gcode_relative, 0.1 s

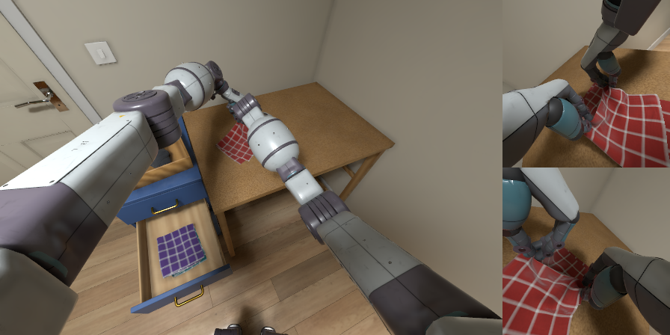R 847 -3 868, -1 0 -100, 78 -63 0, 0, tips 22 52 151, 30 70 154, 6 68 152. L 933 107 896, 0 0 -100, -20 98 0, 0, tips 21 -53 151, 30 -69 154, 6 -66 153. Base. Head 3 52. Camera 157 5 1493, 62 4 -78, 6 -100 0

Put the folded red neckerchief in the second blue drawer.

T1 G91 G1 X0.0 Y0.0 Z0.0 A0.0 B0.0 C0.0 S6.8
T1 M100 (thumb) -0.6 -6.5 1.1
T1 M100 (index) 0.3 4.7 1.1
T1 M100 (middle) 0.0 3.5 0.6
